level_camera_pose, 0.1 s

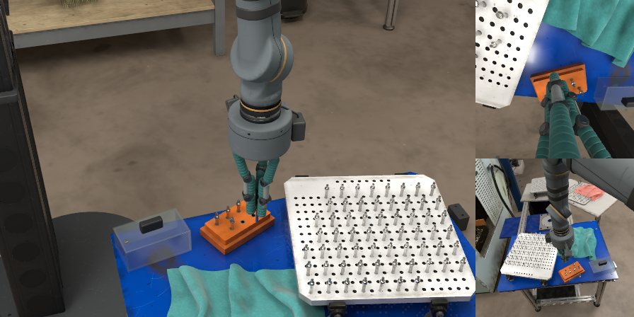R 40 816 894, 0 100 0, -33 0 -94, 7. Base. Camera 900, 0 62 78, 100 -1 0
R510704473500600500467500406007 B500500500

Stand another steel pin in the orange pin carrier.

R505706477500600501466500406000
